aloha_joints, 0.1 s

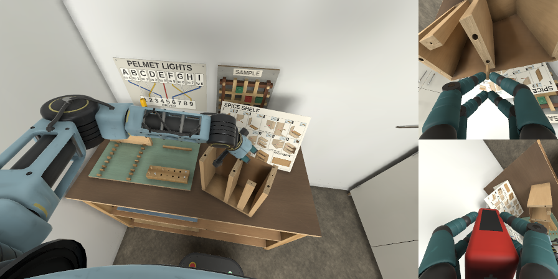R joints 142 105 -91 131 -85 101 67, 366 -401 628, 63 1 -78, -60 65 -48, 33, tips 19 -23 130, 19 26 130, -19 24 130, -19 -25 131. L joints 80 23 -96 106 53 -60 -39, 473 -66 332, 40 -37 -84, 67 74 -1, 4, tips 18 9 131, 19 -11 131, -19 -7 130, -19 6 130. Torso joints 923. Base. Head 8 52. Camera 128 7 816, 61 9 -79, 14 -99 0
[1.394, 0.394, -1.683, 1.857, 0.922, -1.042, -0.675, 0.03, 0.018, 0.009, 0.131, 0.019, -0.011, 0.131, -0.019, -0.007, 0.130, -0.019, 0.006, 0.130, 2.475, 1.824, -1.583, 2.283, -1.475, 1.758, 1.170, 0.30, 0.019, -0.023, 0.130, 0.019, 0.026, 0.130, -0.019, 0.024, 0.130, -0.019, -0.025, 0.131, 0.923, 0.000, 0.000, 0.000, 0.139, 0.906]

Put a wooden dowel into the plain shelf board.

[1.375, 0.392, -1.690, 1.840, 0.916, -1.022, -0.681, 0.00, 0.018, 0.005, 0.130, 0.018, -0.006, 0.129, -0.019, -0.003, 0.129, -0.019, 0.003, 0.129, 2.476, 1.822, -1.581, 2.283, -1.474, 1.760, 1.171, 0.17, 0.018, 0.014, 0.110, 0.020, -0.028, 0.085, -0.018, -0.029, 0.090, -0.018, 0.029, 0.086, 0.923, 0.000, 0.000, 0.000, 0.138, 0.906]
